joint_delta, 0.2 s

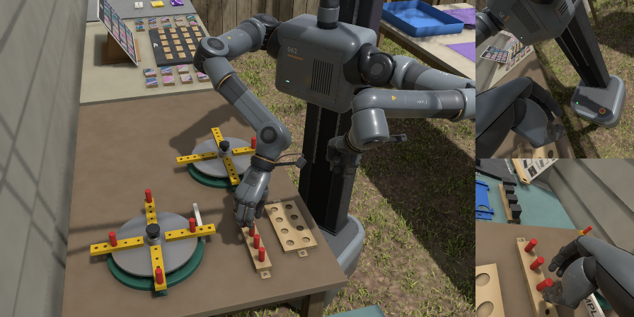R joints 94 19 -97 85 56 -65 95, 603 151 77, 1 0 -100, 100 8 1, 28, tips 17 25 124, 25 69 125, 6 70 125, -13 40 67. L joints 23 92 -12 122 135 -94 -83, 380 279 167, 0 0 -100, 58 82 0, 13, tips 17 -32 123, 25 -62 125, 6 -62 125, -13 -40 67. Torso joints 567. Base. Camera 1271 655 871, -62 -52 -58, -64 77 0

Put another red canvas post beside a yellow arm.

R484491490492482508509490t500505500i499493500m500495500r500500500 L500500500500500500500501t500500500i500500500m500500500r500500500 B500500500
